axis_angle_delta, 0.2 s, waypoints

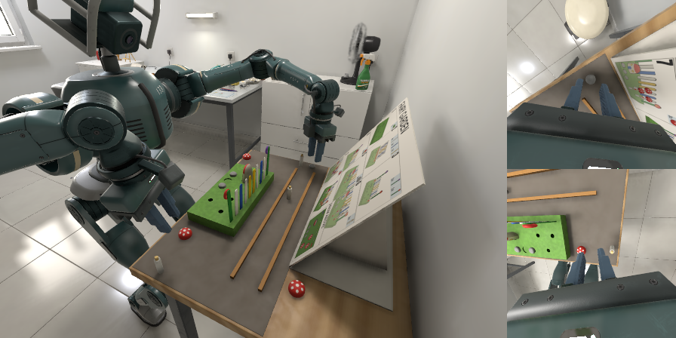R 396 -234 123, 9 23 -97, 22 -95 -21, 24. L 556 257 50, 0 0 -100, 72 -70 0, 32. Base. Camera 671 -448 432, -37 76 -54, 90 44 0

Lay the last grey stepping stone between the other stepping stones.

right position: 0.4 -2.3 0.6; rotation: 0.47 0.14 -0.87 3.6; gripper: 2.3
left position: -0.1 0.0 0.0; rotation: -0.10 -0.66 -0.74 0.2
base: 0.0 0.0 0.0
